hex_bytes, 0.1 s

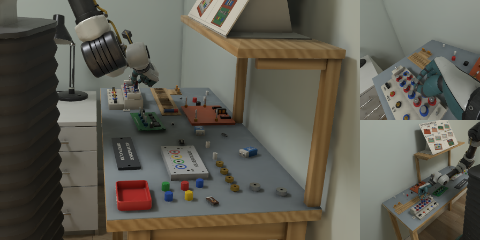R -139 393 1660, -45 71 54, 77 0 64, 2, tips 15 34 124, 16 59 125, 6 44 67, -10 42 59, -21 41 54. Base. Camera 474, 1 31 95, 100 -4 0

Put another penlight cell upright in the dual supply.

7BC807843800800800FFF800800800800800800800800800800800800800800800800800800
